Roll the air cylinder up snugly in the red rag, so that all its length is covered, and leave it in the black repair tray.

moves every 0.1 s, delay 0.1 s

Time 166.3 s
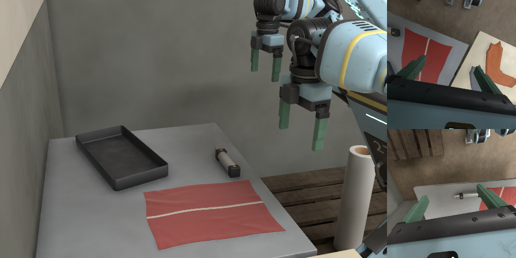C524 R556591564500600500537500407110e612550615 L557595455500600501538501407110e599554393

hold
B504497497
B512491490
B524482482
B534475474
B540470470
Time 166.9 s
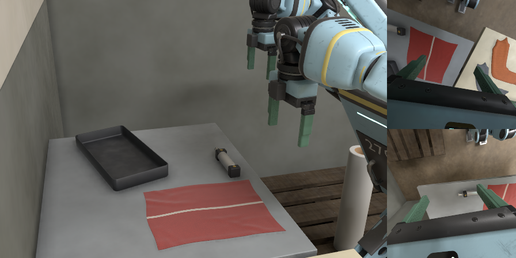C524 R552591570500600500533500406110e609550618 L549594461499600501534501406110e590554396

B541469468
B537471471
B530477477
B519486485
B507495494
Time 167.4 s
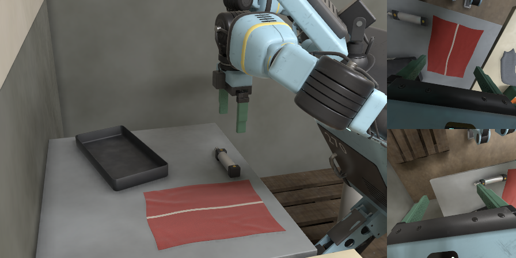C524 R536592588500600499523499403110e599550630 L521595480500600501524501403110e557554411

hold
hold
hold
hold
hold
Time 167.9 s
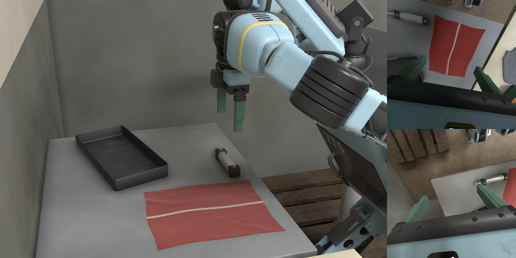C524 R536591588500600500523500403110e598550631 L521595480500600501524501403110e554554412

hold
hold
hold
R499502501499499500500
R499505501498498500500
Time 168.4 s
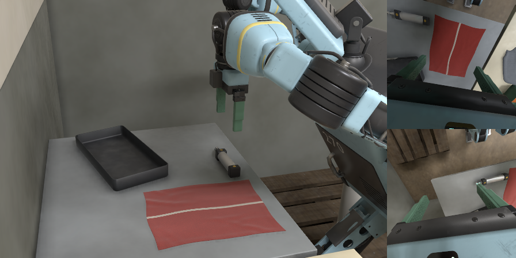C524 R536592589500600499524499403110e598550631 L521595480500600501524501403110e554554412

R498509501496497500500
R498512501495496500500e496518510
R497516501494494500500e493524512
R495519499493493500500e491528513
R494522496492491500500e488530512
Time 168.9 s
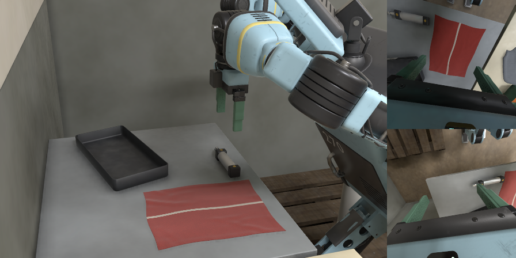C524 R534598589500600491531491405110e597557635 L521595481500600501524501403110e554554412

R493524491492489500500e484533512
R492525487492486500500e479535510
R491526482492484501500e474537507
R490526477493482501500e470536505
R490525471494480502500e465534501
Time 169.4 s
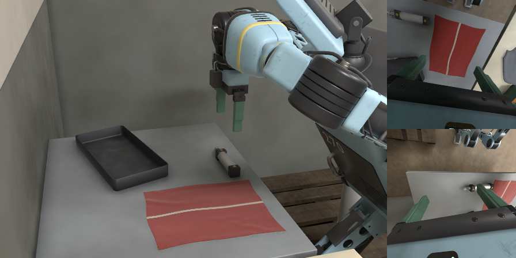C524 R530611582504597476553478418110e587576641 L521595481500600501524501403110e554554412

R491524466494478503500e461530496
R492521463495476503500e459526492
R493518461497475504500e456522488
R495516460499474505500e455516484 Le500500500
R497513461500474506500e457507482
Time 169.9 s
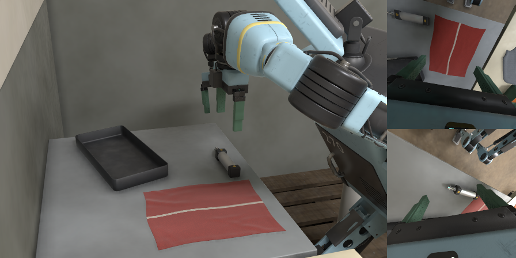C524 R525623563511595472584476450110e566591638 L521595481500600501524501403110e554554412

R499511461502473507500e457501479
R500510465504475507500e459497476
R501509469505477507500e463493475
R502507474505478507500e469488476
R502506478505480506500e473487476
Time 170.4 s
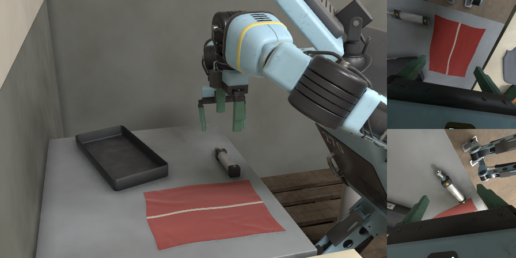C524 R524628545510598484599489493110e544592627 L521595481500600501524501403110e554554412

R502505482506482506500e477486478 Le500500500
R501505486506484506500e481485480 Le500500500
R501503489505487505500e486486483
R501502492505490504500e489488487
R500502495504492503500e492490489
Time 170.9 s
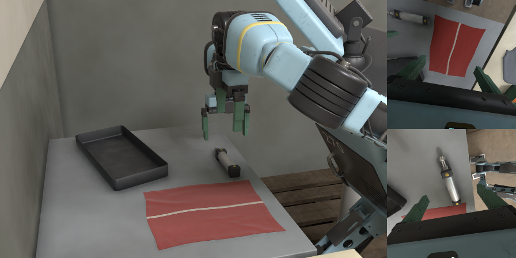C524 R525631537503600496598498521110e532584616 L521595480500600501524501403110e554554412

R500501497502495502500e496493493
R500501498501498501500
hold
hold
hold
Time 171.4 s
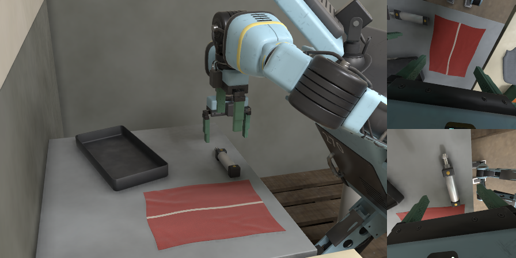C524 R525631535500600500596500528110e530581612 L521595481500600501524501403110e554554412

R501508498500500500460
R501517495500500500460
R502524493500501500465
R502527493
R501527496
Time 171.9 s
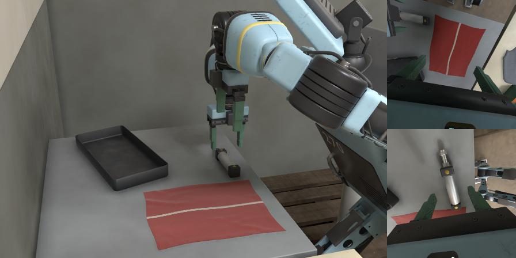C524 R525639533500600500596500527066e528584610 L521595480500600501524501403110e554554412

R501525498499500500500
R500521500
R500516500
R500509500
hold
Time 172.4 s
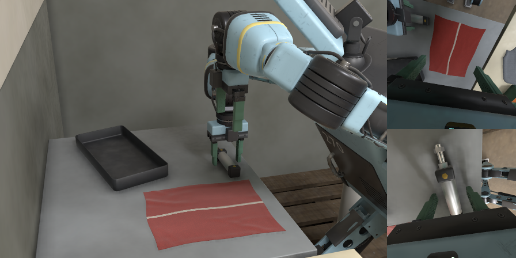C524 R525650533500600500596500527066e527590609 L521595481500600501524501403110e554554412

hold
R500500500500500500460
R500500500500500500460
R500500500500500500460
R500500500500500500460
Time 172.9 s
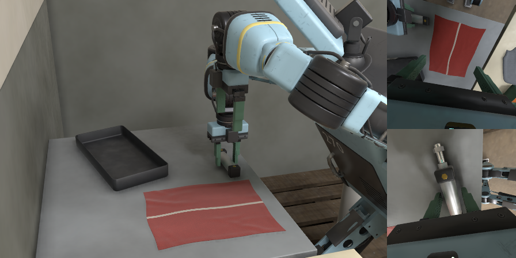C524 R525651533500600500596500527037e527590609 L521595481500600501524501403110e554554412

R500500500500500500467
hold
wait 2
R500487500e501489501 L496504492501506501460
R500474499 L492509483501513502460
R498461491 L488515473502521503460
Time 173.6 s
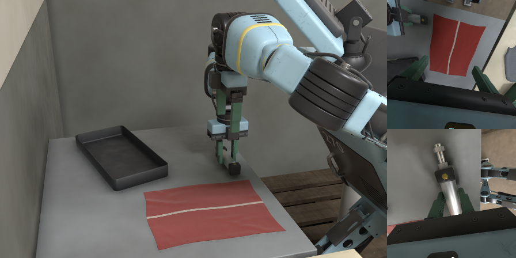C524 R525647533500600500596500527033e527589609 L520596478499600502518502402093e554555411

R496456482 L484520466503527504460
R491468464501501500500 L481521461503531505460
R488488447e473487447 L481522459503532505473
R486500439500502499500e474493440 L481523459503532505500e511527468
R486502438e480497440 L481523459503532505500e514524469
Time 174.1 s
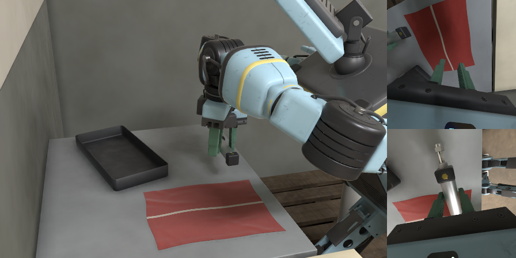C524 R521633515500600501597500526033e519580595 L511607459493599509466506406030e556567395

R486502439499502500500e485499441 L482521460503533505500
R486503440e490500442 L482522461503533505500
R486503441499502500500 L482522460503533506500
R487503444 L482522460503532506500
R489502454 L484521463502530505500
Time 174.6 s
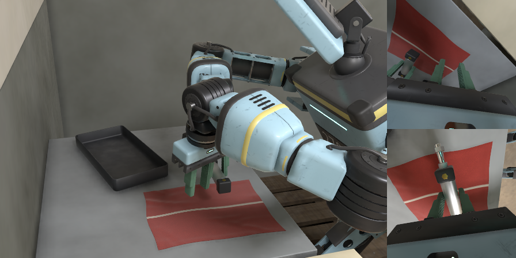C524 R512634480501600501598499522033e511580557 L500620435492598520415504447030e564583379

R491502467499501501500 L486519467502527504500
R495501483 L489514475502521503500
R498500495 L493509484501514503500
L497504492500508502500
hold
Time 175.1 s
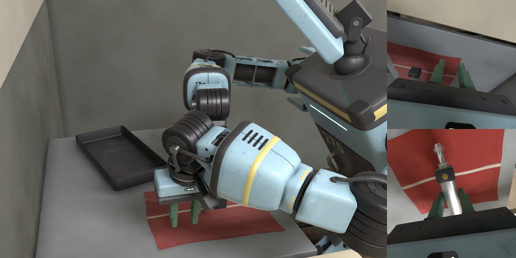C524 R510635471500600500598500521033e512581548 L495626424494597525402500478030e565589377

L500500500
hold
R500501500
R500509500
R499518500e499508500
R499523501e499508499
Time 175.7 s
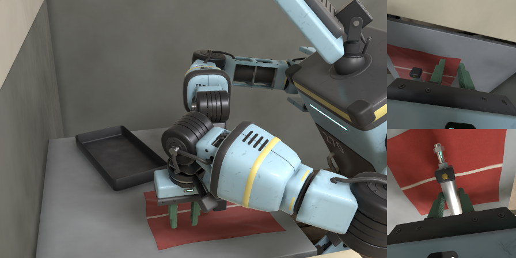C524 R510638471500600500598500521033e512582548 L495626424495597525402500479030e565589377

R499522501
R500519501
R500515500500501499500
R500512500 L500500500
R500511500500500500520
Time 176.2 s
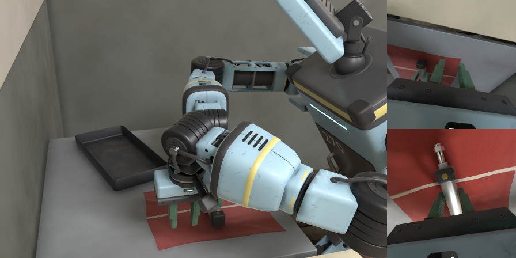C524 R509648472501600500598499521033e511587548 L495627424495597525402500479030e565589377

hold
R500502500
hold
hold
hold
R500489500 L495503504
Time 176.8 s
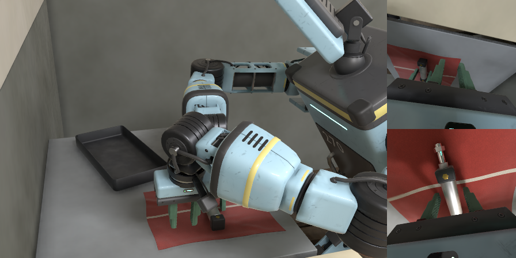C524 R509650472500600500598500521053e511588548 L495627424495597525402500479030e565589377

R499476501 L490507509
R489467505498500500500 L484511514e486501514
R477466511495500499477e499485520 L480514518e482501519
R462480518492500498500e498495529 L476516523
R451495523489500498500e497508534 L475520526
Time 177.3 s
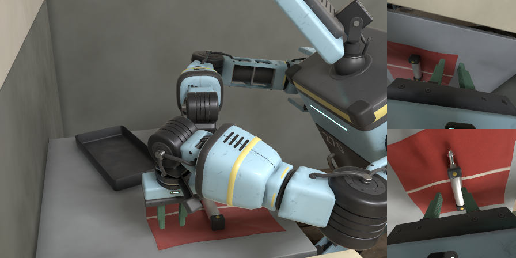C524 R503637475501600495598500521037e511583552 L488632430495597525402500479030e560589383

R446506525488500497500e498516534 L479524527
R447508524489501498500 L485525527
R452513518491501499500 L490521524
R460522511494500499500 L494521519
R471522503 L496515514
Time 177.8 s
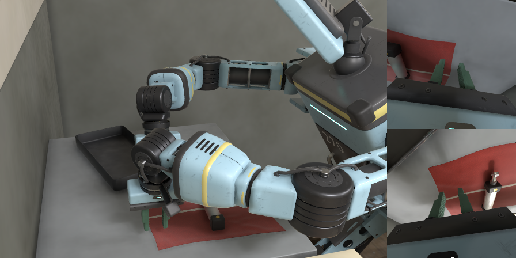C524 R477641487505597476598500521030e510590567 L479644444495597525402500479030e551595396

R483519498499500500500 L498510510
R493511497 L499504505
hold
hold
hold
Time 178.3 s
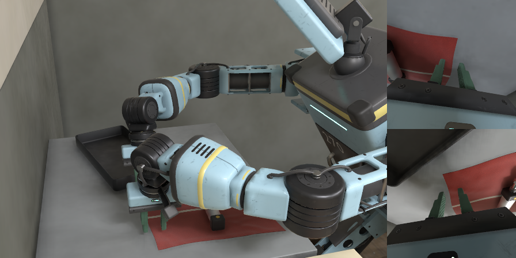C524 R470647487506597475598500521030e510595564 L478647448495597525402500479030e549597399

R500506500500501501500 L503507500
R501511500 L506514500
R501511500 L505514500
R500506499 L501508500
R500504500
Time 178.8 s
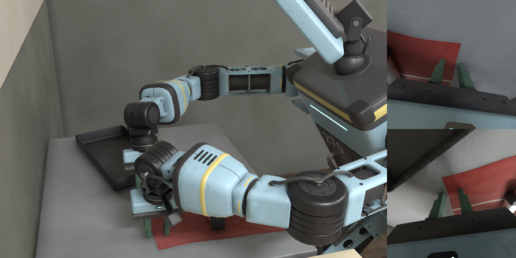C524 R470651487505597475598500520030e510597564 L480652448495597525402500479030e550599398

R500502500
hold
hold
R500502500500500500470 L500502500500501500470
hold
hold
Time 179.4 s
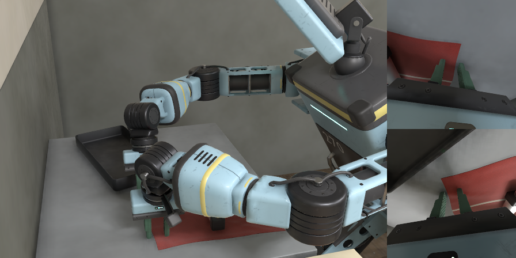C524 R470651486505597474598501520012e510597564 L480652448495597525402500480015e550600398

hold
L499503500
hold
R499503500
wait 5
R503492502 L503492500500499501500
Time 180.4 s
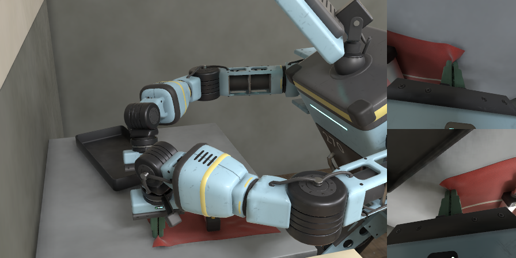C524 R470651486505597474598501520002e510598564 L480652448495597526402500480002e550600398

R508480503 L508481501
R515466504500500501500 L514468502499500502500
R521460505500499502500 L521463503499500502500
R529460508500499503500e503477521 L528462505499500503500
R535466509499500504500e504478523 L533468507499500503500
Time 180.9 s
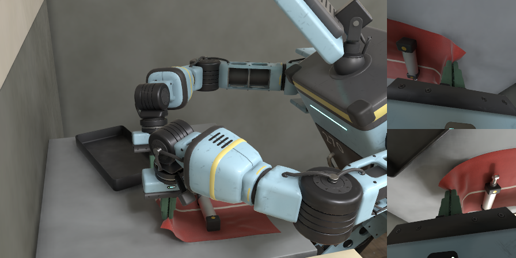C524 R478637488502597474598503521002e511592569 L487638449491596525402496479002e553595392

R540473510499500504500e506483526 L539475508499500504500e517486478
R544480511499500504500 L543482508499500505500e519488477
R547490512499499505500 L545491509499500505500e518492480
R548500512500499505500 L546501509498500505500
R545511511500500505500 L543512509498501505500
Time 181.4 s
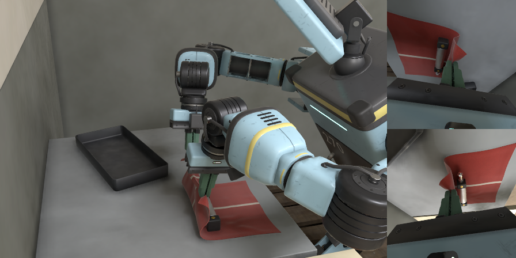C524 R500627493493596472597513521002e514584583 L508628454482596523403487479002e562588381

R542522510499500506500 L540523507498501505500
R533531509499500506500 L531530506499500506500
R525536507499500506500 L522534504499500506500
R515533504499500504500e500514503 L512532502499500504500
R508528502500500502500e499511502 L506527500499500502500
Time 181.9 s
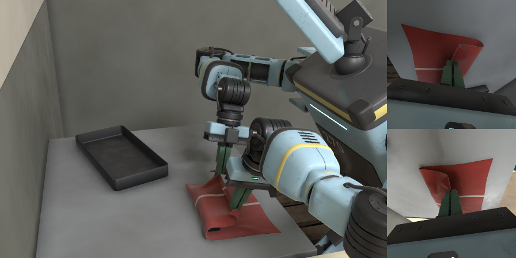C524 R518641496483594470595524520002e516588589 L525641457471593521405476480002e568594375

R502523501500500501500 L501522499e501508500
R500519501500500501520 L499518499499500501520
R500511501 L499510499
R501503501501500499500 L502503499
R502490500501500498500 L503490500500500498500
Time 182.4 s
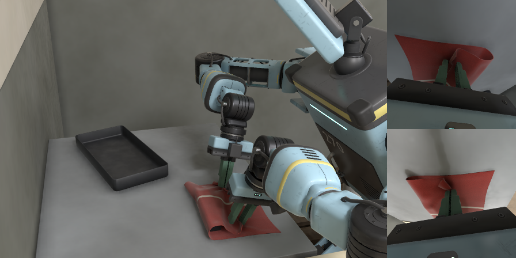C524 R519650497481593469594526520002e516593589 L526650457469593521406473480022e569599374

R501481499502500496500 L503479500500500497500
R497476490505500493500 L503468494501500496500
R493476478509501491540 L503463484501500495500
R488485464513501492540 L502467468501499495500
R485496456515501493534 L501473455501500496500
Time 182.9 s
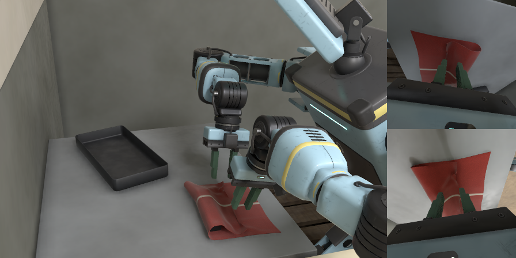C524 R517639491491597479597513521043e513587582 L528636453475595521404480480022e571593372

R484501457515501494500 L501477450501500496500e537489477
R485502463513501495500 L500478449501500496500
R485504476508500497500 L500477450501500496500
R487508488503500499500 L500479451500500496500
R491506496 L500479454500500497500
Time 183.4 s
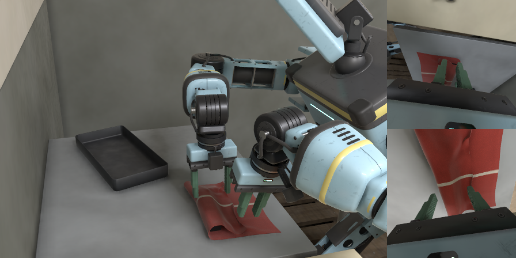C524 R509640473501600500598499521070e511585550 L528623426482596523403487479022e589588361

L500482460500500497500
L500487470500500498500
L500492480500500498500
R499500501 L500496489
hold
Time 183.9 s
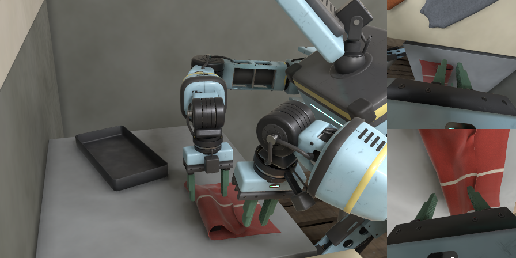C524 R508641472500600500598500521070e511586549 L528616409486596524403491479022e597587358

hold
hold
R500510499
R501519498500500500460
R501516499500500500460 L500500500
R500506500500500500460
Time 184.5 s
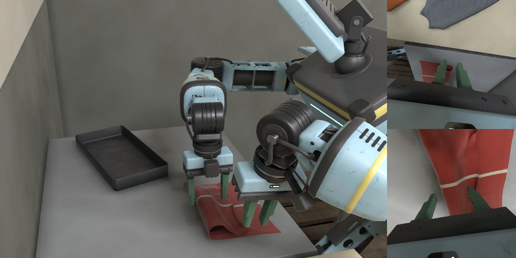C524 R508645472500600500598500521068e511588549 L528616409486596524403491479022e597587358

R500500500500501500471
hold
hold
R500500500500500502500
R499499499498500508500e500491503
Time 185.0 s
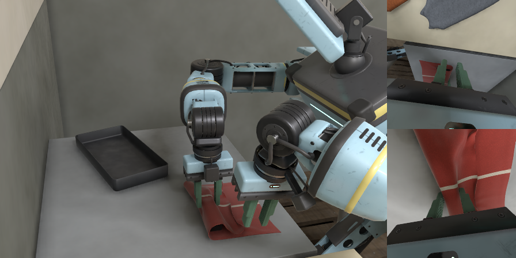C524 R508646472500600500598500520035e511589549 L528616409486596523403491479022e597587358

R497498499496500516500 Le501498499
R496498499494500524500
R496498500493500529500
R498499500493500532500
R500500500493500532500
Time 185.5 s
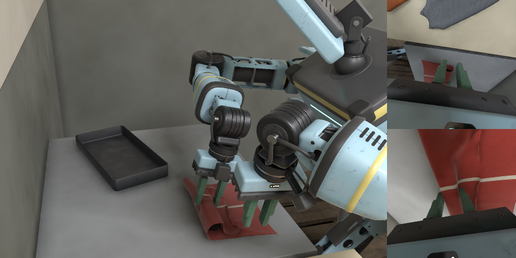C524 R506645472467594493592534519035e511582550 L528616409486596523403491479022e597586358

R502501500493501530500
R503502500493501528500
R503504501495501524500e505503475
R503506501497500518500e505503478
R502505501498500509500
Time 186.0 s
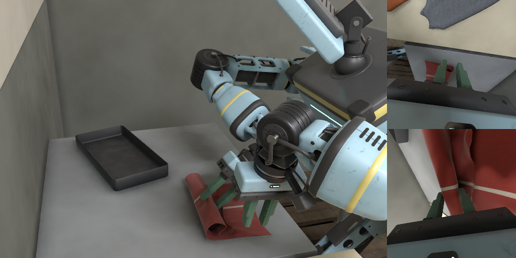C524 R507645472421559483557581512035e514581539 L528616409486596524403491479022e597586358

hold
hold
hold
R498501501502501499510
R497498501503501496503
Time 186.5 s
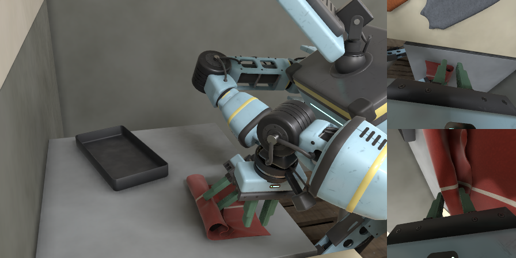C524 R508645472417554482552584511036e514581538 L528616409486596524403491479022e597586358

R502498502504501488500
R507498502506500479500
R511499503507500472503
R512500503507500469511
R512502502506500471500
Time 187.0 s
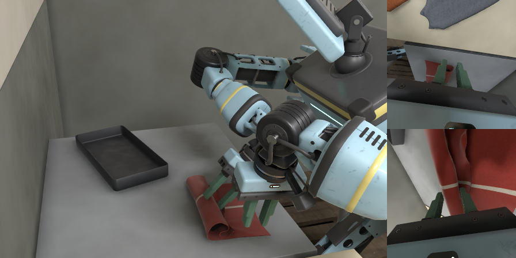C524 R510645473435575488573566516041e512580544 L528616409486596524403491479022e597586358

R510501502505500474512
R509497502505500476500e498504509 L500500500
R507492502505500477500e499502505
R500488500505500480500e500501500
R491487498504500483500
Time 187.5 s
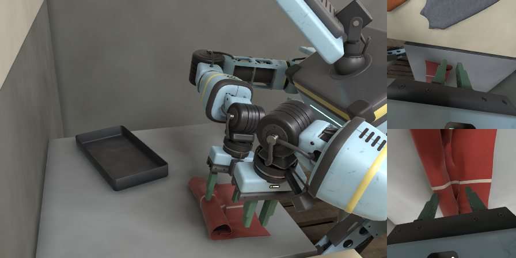C524 R516644474479598496596522519061e511583551 L528616409486596524403491479022e597586358

R482493496503500487500
R478501495502500490500
R485502496501500495500
hold
hold
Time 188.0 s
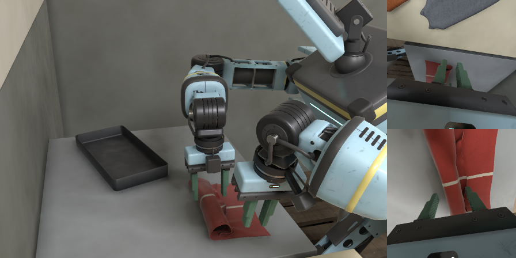C524 R508641472501600501598498520061e511585549 L528616409486596523403491479022e597586358

hold
R500510500499499501500
R502519500499499501463
R502515501
R501505500
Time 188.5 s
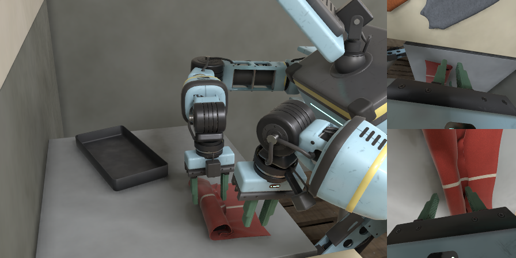C524 R509645472500600500598500521059e511587549 L528616409486596524403491479022e597586358

hold
hold
hold
R500501500499500502500
R498500500498500508500
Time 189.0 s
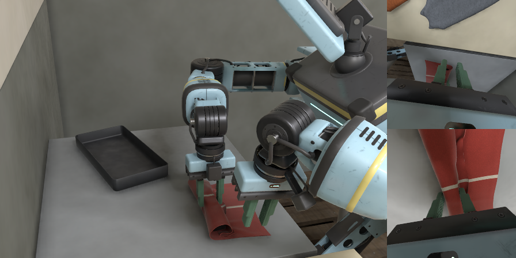C524 R509646472500600500598500521035e511588549 L528616409486596524403491479022e597586358

R496499499496500516500
R496498499495500524500e501484502
R497498499494500529500e502482499
R498499499493500531500
R500499500492500532500
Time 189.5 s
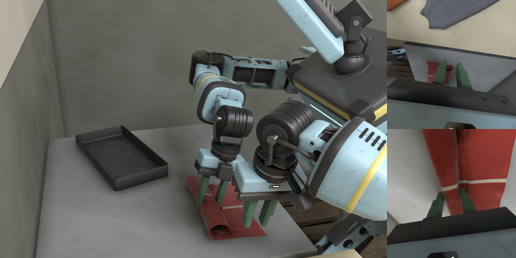C524 R507645472466594493592534520036e511582550 L528616409486596524403491479022e597586358

R502501501492501531500
R503502501493501528500
R503504500495501523500e505503475
R503506501497501518500e505504477 Le500500499
R501505501498500510500
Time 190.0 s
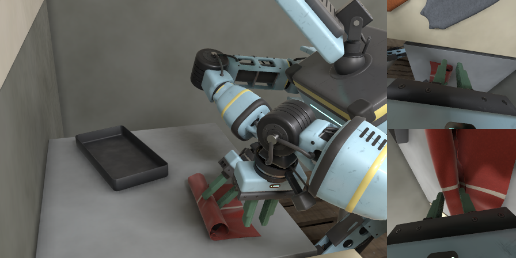C524 R508645472423562483560579512036e513581541 L528616409486596524403491479022e597586358

R500505500
hold
hold
R498501500502501498510
R498498501503501495503
